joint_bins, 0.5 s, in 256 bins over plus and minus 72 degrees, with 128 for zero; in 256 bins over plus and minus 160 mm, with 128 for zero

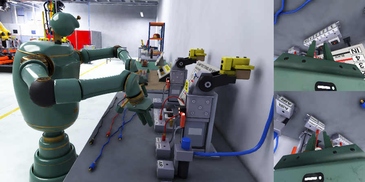R joints 87 59 -79 98 102 -79 12, 575 -297 147, 39 20 -90, -74 66 -17, 25. L joints 108 34 -107 106 90 -65 47, 553 87 152, 44 -25 -87, 72 67 17, 25. Torso joints 322. Base. Camera 559 -1049 494, -4 96 -27, 100 5 3

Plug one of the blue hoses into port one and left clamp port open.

147 117 115 144 145 84 153 59 142 142 120 133 163 96 100 59 128 128 128 128
